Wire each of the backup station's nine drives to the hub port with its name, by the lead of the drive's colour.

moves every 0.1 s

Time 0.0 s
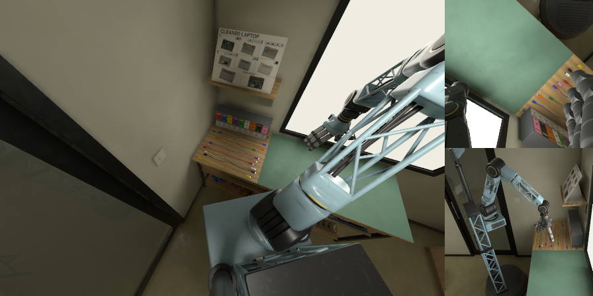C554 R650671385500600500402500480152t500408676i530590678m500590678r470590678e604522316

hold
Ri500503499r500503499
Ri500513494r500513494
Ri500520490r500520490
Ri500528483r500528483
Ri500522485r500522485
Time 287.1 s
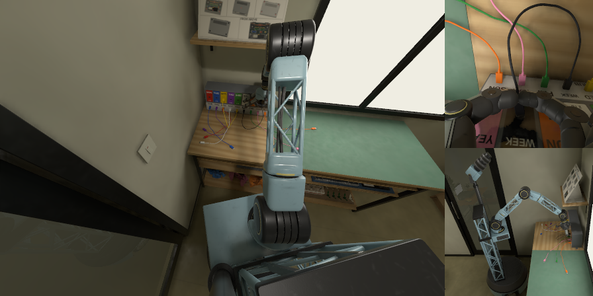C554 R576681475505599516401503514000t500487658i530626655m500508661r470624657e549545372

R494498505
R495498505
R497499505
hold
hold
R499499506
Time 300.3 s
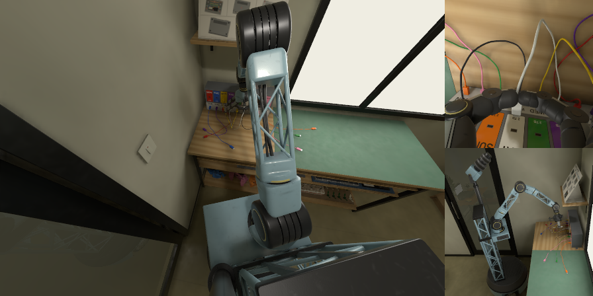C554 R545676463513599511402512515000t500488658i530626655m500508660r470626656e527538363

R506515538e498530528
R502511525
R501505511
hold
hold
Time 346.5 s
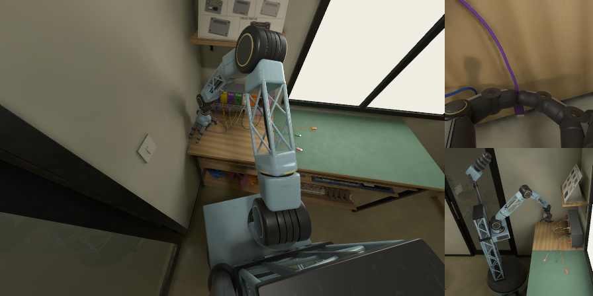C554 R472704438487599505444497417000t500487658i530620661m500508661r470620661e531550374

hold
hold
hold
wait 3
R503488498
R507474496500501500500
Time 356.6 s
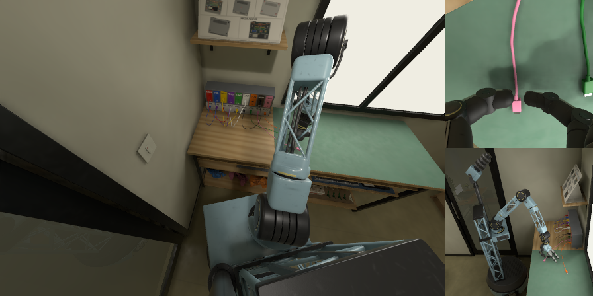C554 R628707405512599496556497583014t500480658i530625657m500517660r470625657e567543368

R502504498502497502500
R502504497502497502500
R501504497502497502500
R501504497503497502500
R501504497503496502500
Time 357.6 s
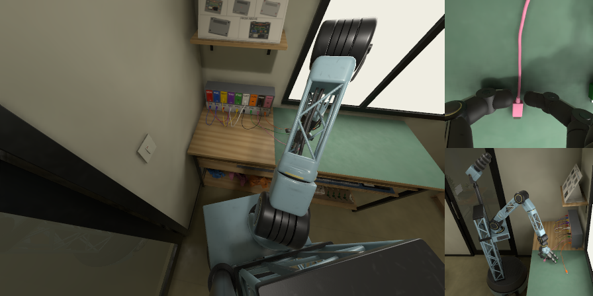C554 R630711402507600502550495587014t500480658i530625657m500517660r470625657e579542363

R502502499
R502502499
R502502499
R502503499
R500500500t500500501
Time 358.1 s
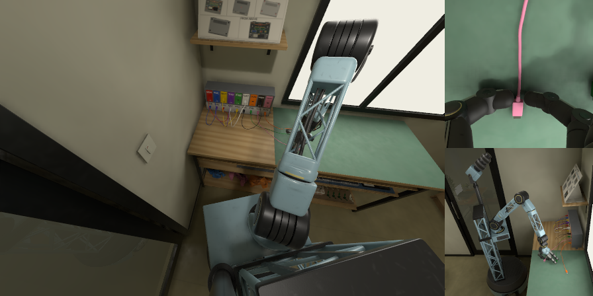C554 R631712402507600502550495587013t500481657i530625657m500517660r470625657e581542364

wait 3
Rt500499501
hold
Rt500500501m500499500
R499501500t500504500m500496500
Rm500495500
Rt500504500m500495500
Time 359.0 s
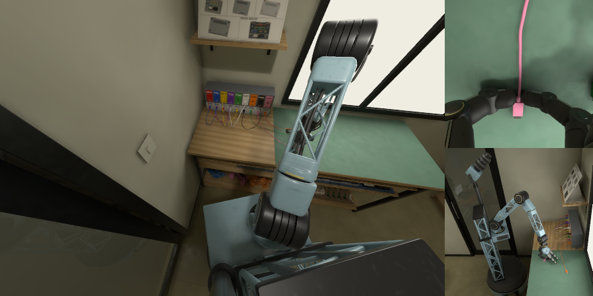C554 R631712402507600502550495587007t500484657i530625657m500514660r470625657e580542364

Rt500503500m500495500
Rt500503501m500495500
Rt500503501m500495500
Rt500503500
Rt500501499m500497498
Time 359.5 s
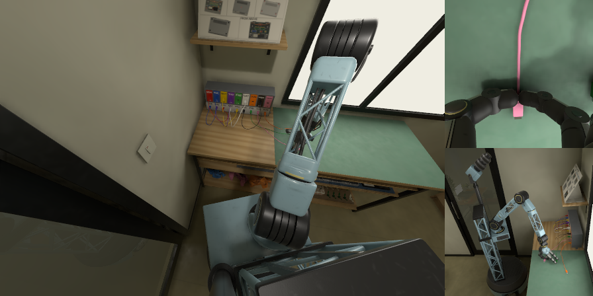C554 R630712402507600502550495587000t500487658i530625657m500509661r470625657e580542364

Rt500502499i500497502m500494497r500497503
Ri500496503r500495504
R500501500i500495504
Ri500496504
R500499500r500498502
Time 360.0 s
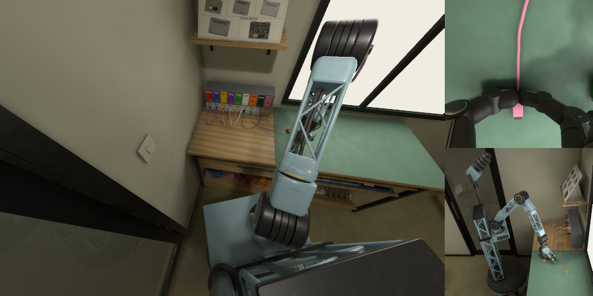C554 R631712402507600502550494587000t500487657i530622659m500508660r470620661e580542363

R500496500i500496503
R500490500t500503499i500499501
R500485500
R500482500i500498502
R500483500i500499501m500494497
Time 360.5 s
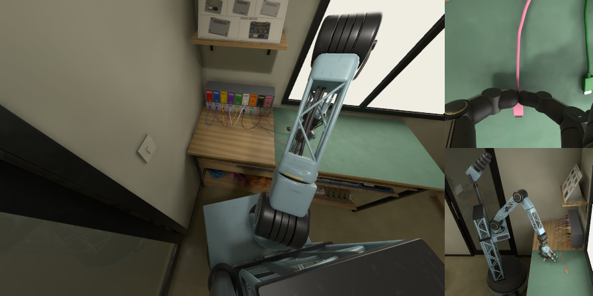C554 R630705402507600502549494587000t500487658i530619662m500508660r470618663e578539361

R501488500t500504498i500498501r500499501
R500494499i500499501m500493496r500498501
Rt500505497i500498501m500492495
R500500500i500495503m500491495r500498501
Rt500506497i500497502m500490494r500494504
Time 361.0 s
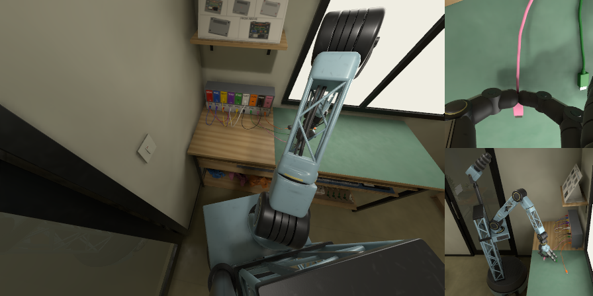C554 R631703402507600502550494587000t500487658i530612668m500508660r470616664e577537359

Ri500508493r500509492
Ri500508494r500511491
Ri500508494
Ri500508493
Ri500508493
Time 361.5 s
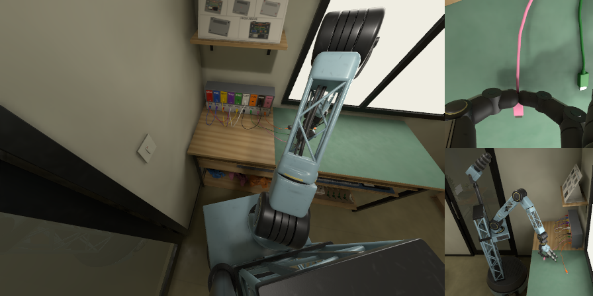C554 R631703402507600502550495587000t500487658i530619662m500508660r470625656e577537359

Ri500508493r500501499
hold
hold
hold
hold
R498488502
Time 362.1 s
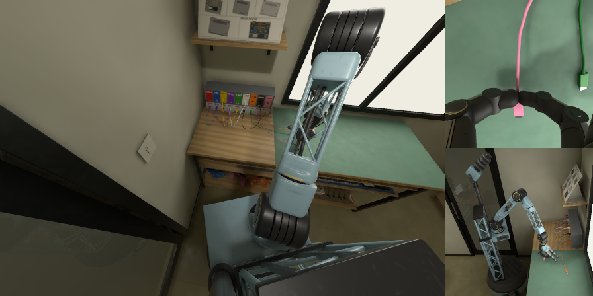C554 R631703402507600502550495587000t500487658i530626656m500508660r470626655e577537359

R495475506500499500500
R488458513500495500500
R482451519499488500500
R476461525499477499500
R472478527499468499500
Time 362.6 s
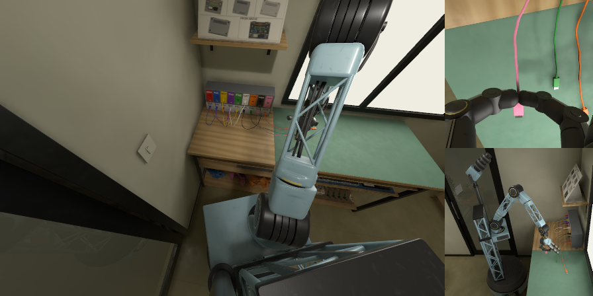C554 R624685410507600503534494594000t500487658i530626656m500508660r470626655e568528352

R470491529499462499500
R471492529499461499500
R470491528499462499500
R469491528500462499500
R470491528500462499500
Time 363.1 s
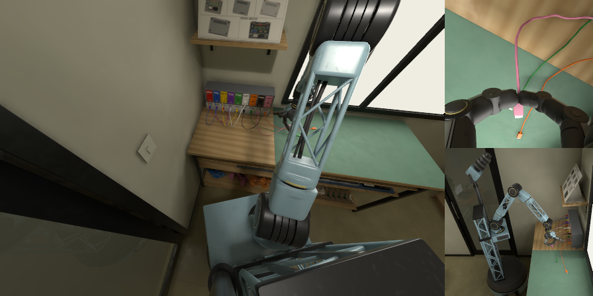C554 R609680424506600506468496595000t500487658i530626656m500508660r470626655e568527350

R471492528500462499500
R471492528501462499500
R470492528501462499500
R470491527501462499500
R471492529501462499500
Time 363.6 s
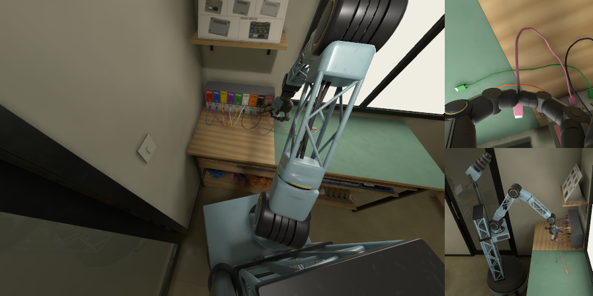C554 R594676439503599510415497553000t500487658i530626656m500508660r470626655e570528350

R475496535501466500500e508512513
R481501542501471500500e509520522
R492510549500483500500
R502516550500493500500
R507515539
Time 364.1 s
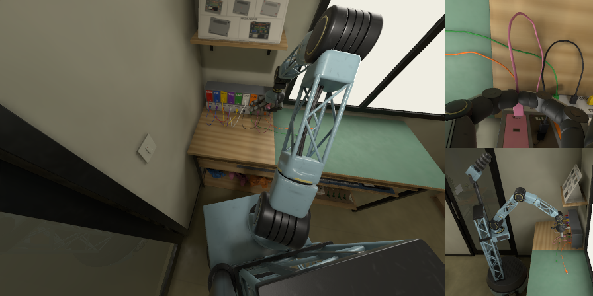C554 R587678460499599510401498514000t500487658i530626656m500508660r470626655e575539362

R504510525
R502504511
hold
hold
hold
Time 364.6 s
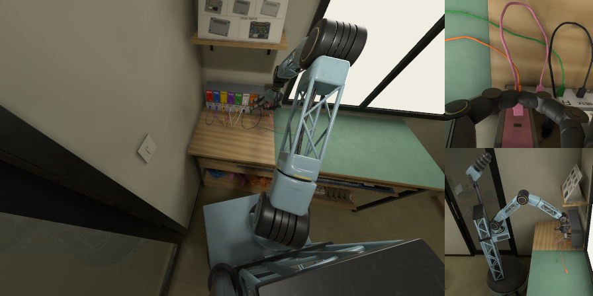C554 R588681467499599511401497514000t500487658i530626656m500508660r470626655e576544367

hold
hold
R501497505501500501500
R501494509
R502497509
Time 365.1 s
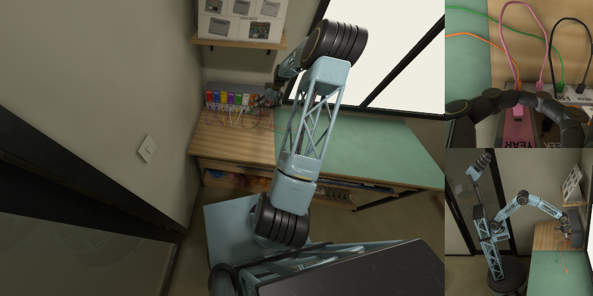C554 R589680469498599512401496514000t500487658i530626656m500508660r470626655e576545367

R501502507
R501503506
R501502505
R500500503
R500500503
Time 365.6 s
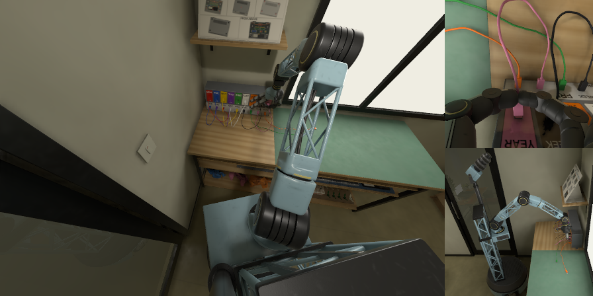C554 R589681472498599511401496514000t500487658i530626656m500508660r470626655e577547369

R500500503
R500500503
R499499504
R498498504
R497498505
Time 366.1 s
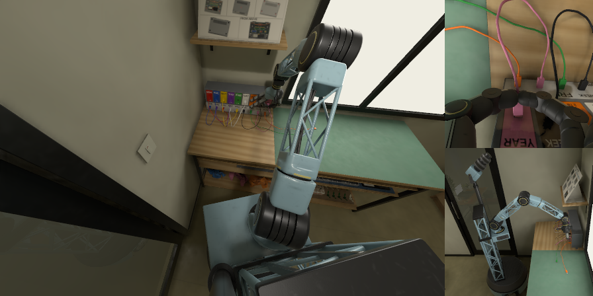C554 R589680472498599511401496514000t500487658i530626656m500508660r470626655e577547369

R497498505
hold
hold
hold
R500499506
R500499508
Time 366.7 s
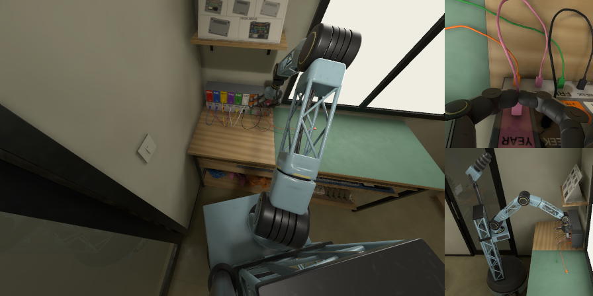C554 R588680473498599511401496515000t500487658i530626656m500508660r470626655e576548370

R500500509
R501499511501500500500
R501499511
R501498511
R502499511
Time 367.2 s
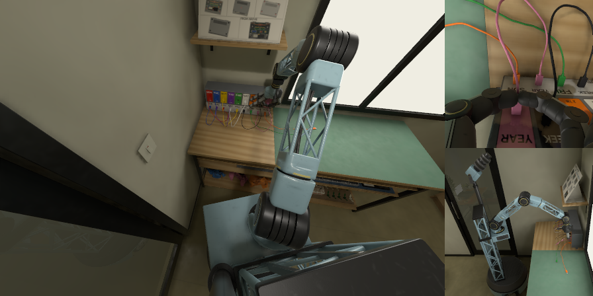C554 R588680475498599511401496515000t500487658i530626656m500508660r470626655e576549371

R501499510
R501500505
R500500501
R500500500
hold
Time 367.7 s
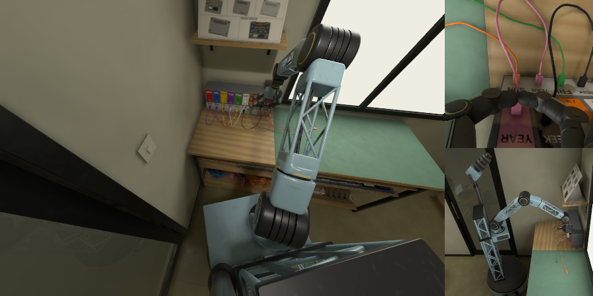C554 R588680474498599512401496515000t500487658i530626656m500508660r470626655e576548370

hold
R500500500t500500499i500499501m500503500r500498502
Rt500496499m500507499
Rt500492499m500512499r500499501
Rt500491500m500510500
Rt500494500m500504500
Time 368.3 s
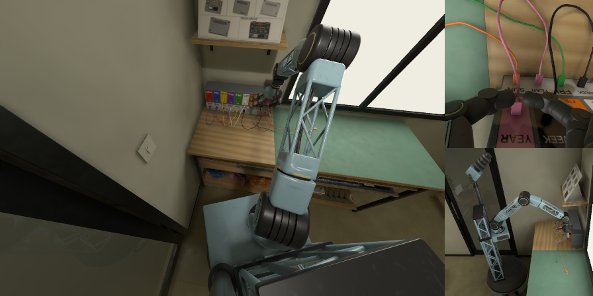C554 R588680474498599512401496515013t500481657i530625657m500517659r470625657e576548370

Rt500499501m500500501
R500498498t500501500
R499491493
R497482485t500501500
R494478467
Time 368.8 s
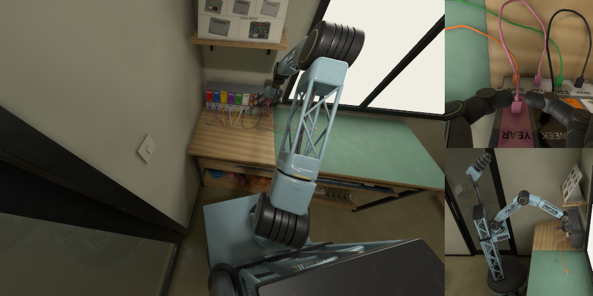C554 R588677471498599512401496515014t500480658i530625657m500518660r470625657e576545367

R494479451500502500500
R503484447500510500500
R515489453499520500500
R527493467499529501500
R534493478500534501500
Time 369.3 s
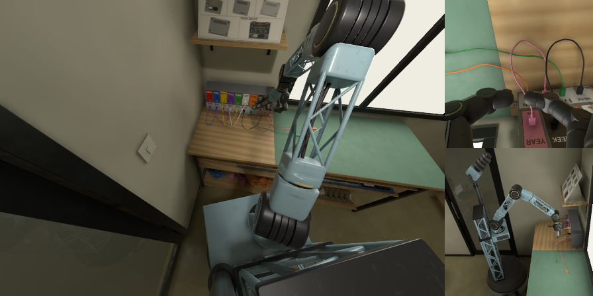C554 R592670449501599513408496538014t500480658i530625657m500518660r470625657e572529351

R538496484500537500500
R538501486499537500500
R537511486499537500500
R538520485500537499500
R538532485500537499500
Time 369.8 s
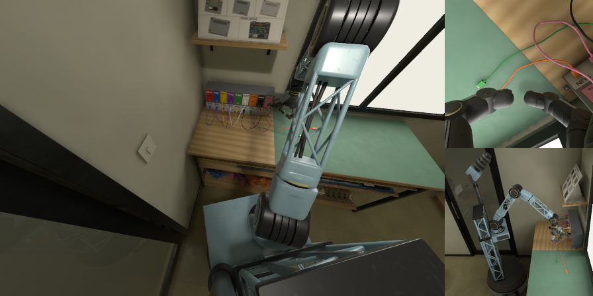C554 R611673441508599509450496587014t500480658i530625657m500518660r470625657e569529353

R538541485500536499500
R539547484500536499500
R537549485500535499500
R529549488500528499500
R519548492500519499500e504532528
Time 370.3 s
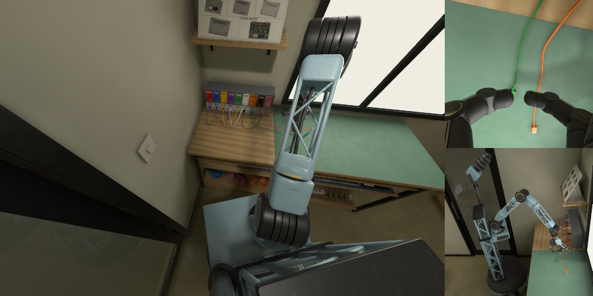C554 R629695433513599502509497600014t500480658i530625657m500517660r470625657e572543367

R509538496500509499500e502525521
R502525499
R500511500
hold
R500499500500500500500
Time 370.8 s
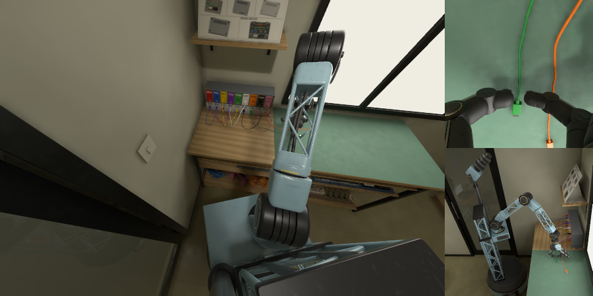C554 R632707432514599501517497598014t500480658i530625657m500517660r470625657e573551373

hold
hold
R500500500
R501501500500501500500
R503503500
R505504500500502500500
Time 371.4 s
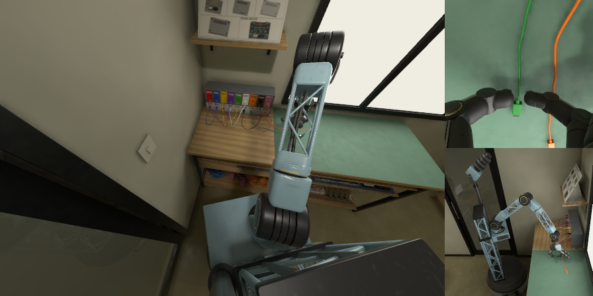C554 R632708432514599501518497598014t500480658i530625657m500517660r470625657e573551374

R505504499500502500500
R505504499500502500500
R504504499500502500500
R504504499501502500500
R504504499501502500500
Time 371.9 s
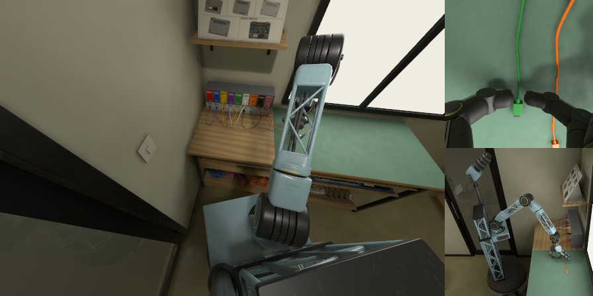C554 R635710432514599501522496597014t500480658i530625657m500517660r470625657e575553374

R504503499500502500500
R503503500
R502502500
R503502499
R503502499
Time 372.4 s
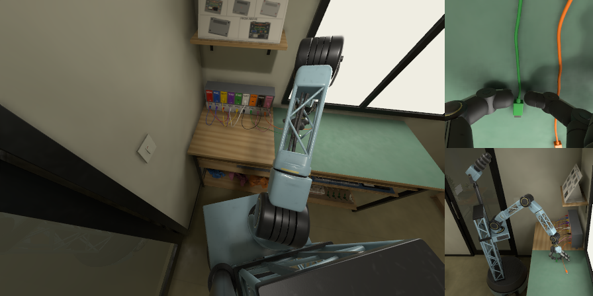C554 R636711431514599500524497597014t500480658i530625657m500517660r470625657e576555375

R503502500
R503502500
R503502499
R500500500
hold
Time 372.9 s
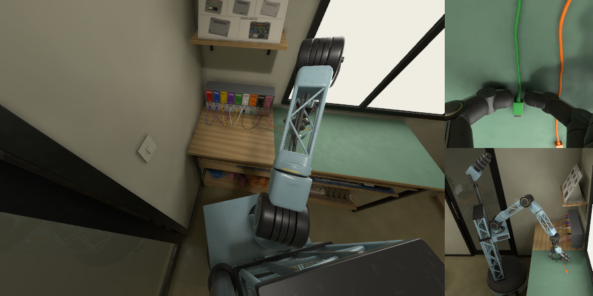C554 R637712431513599500524497597013t500481657i530625657m500517660r470625657e577555375

hold
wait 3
Rt500499501m500499500
Rt500503501m500496500
R500501499t500504501m500495500
Rt500504500m500495500
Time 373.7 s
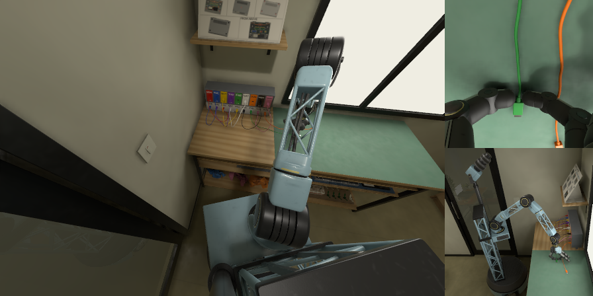C554 R637712431514599500524497597007t500483658i530625657m500514660r470625657e577555375

R500501500t500504500m500495500
Rt500503500m500495500
Rt500503500m500495500
Rt500504500m500495500
Rt500499500m500495500
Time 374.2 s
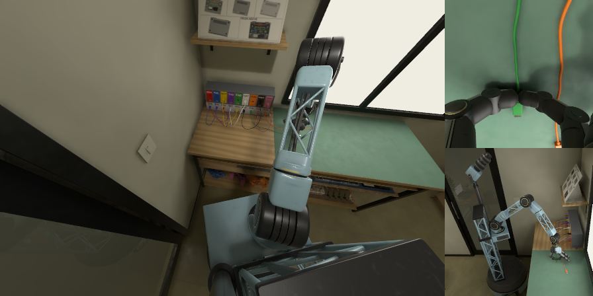C554 R637712431514599500524497597000t500487658i530625657m500508661r470625657e577555375

Rt500502499i500499501m500494497r500499501
Rt500503498i500498502r500496503
Ri500497503r500495504
Rm500495497r500495504
R500500500
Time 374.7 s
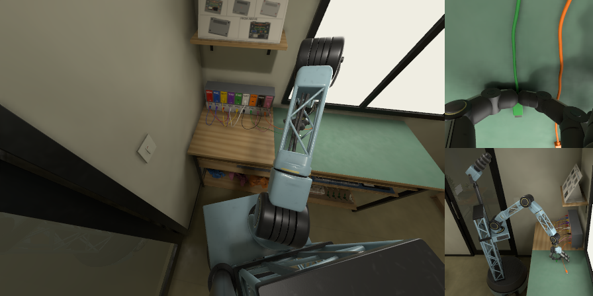C554 R637712431514599500524497597000t500487658i530622659m500508660r470620661e577555375

R500497500
R500492500
R500485500i500498501r500498501
R500481500t500504498i500497502m500494496r500497503
R500481500i500496503m500493496r500496504
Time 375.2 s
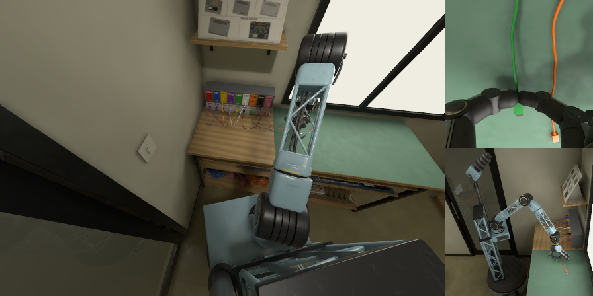C554 R637706431514599500524496597000t500487658i530619661m500508661r470618663e575552373

R500487499t500505498i500493506m500492496r500495504
Ri500493505m500491495r500497502
Rt500506497i500494504m500491494
Ri500498501m500490494r500497502
R500500500t500507496i500495503m500489493r500495503
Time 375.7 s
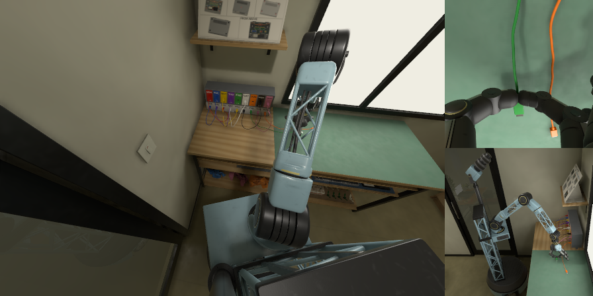C554 R637704431514599500524497597000t500487658i530612667m500508661r470613667e575550372

Ri500508494r500507494
Ri500515488r500515488
Rm500488493
hold
hold
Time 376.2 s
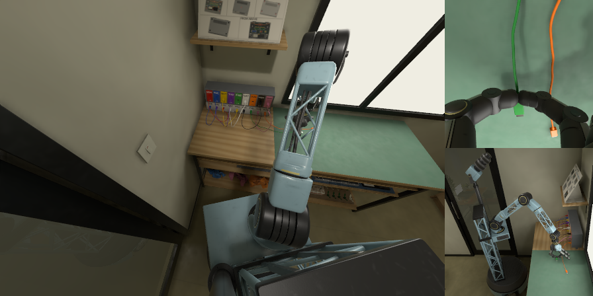C554 R637704431514599500524497597000t500487658i530626655m500507661r470626656e575550372

hold
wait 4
R492494493500498500500
R482488485500496500500
R468480474500493500500
R457477467500489500500
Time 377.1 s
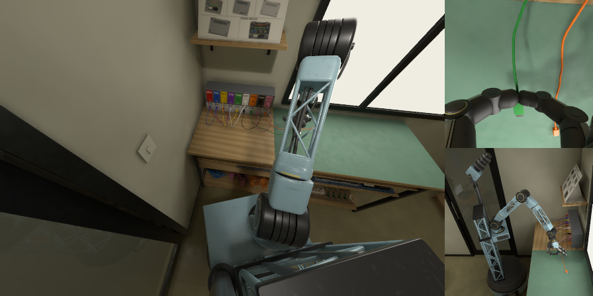C554 R628698424514599502517496599000t500487658i530626655m500507661r470626656e571543367

R448480464500483500500
R444485465499479500500
R442489466499476500500
R441490467499475501500
R440489469499474501500
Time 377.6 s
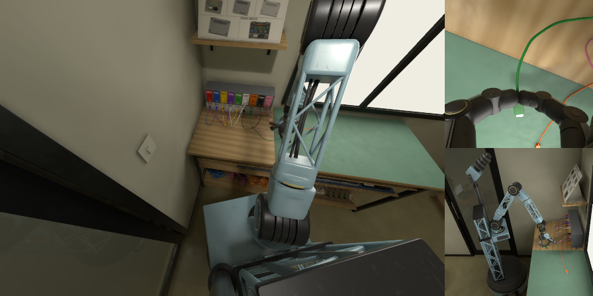C554 R599691407512599507477496597000t500487658i530626655m500507661r470626656e561526350

R439488474499474500500
R436487484499472500500
R435484494499471500500
R436483507499471501500
R437482518499471501500
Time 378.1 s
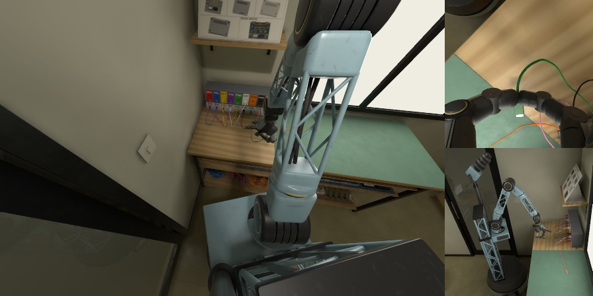C554 R567683403508599512433497574000t500487658i530626655m500507661r470626656e551516337

R440482526499472501500
R443482532500473500500
R449484540500475500500
R455487548500477500500
R466491556501481500500
